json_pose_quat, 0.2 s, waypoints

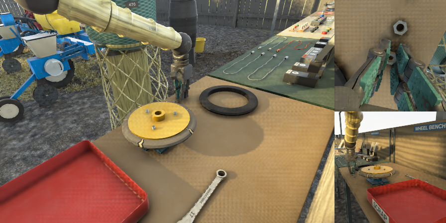R 501 89 26, -1 0 -100, -94 -34 1, 12. Base. Camera 1199 -282 462, -77 32 -55, 42 90 -7
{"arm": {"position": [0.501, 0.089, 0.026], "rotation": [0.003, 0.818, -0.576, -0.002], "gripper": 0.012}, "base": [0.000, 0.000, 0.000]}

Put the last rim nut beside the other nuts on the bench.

{"arm": {"position": [0.502, 0.089, 0.019], "rotation": [0.002, 0.818, -0.576, -0.002], "gripper": 0.000}}
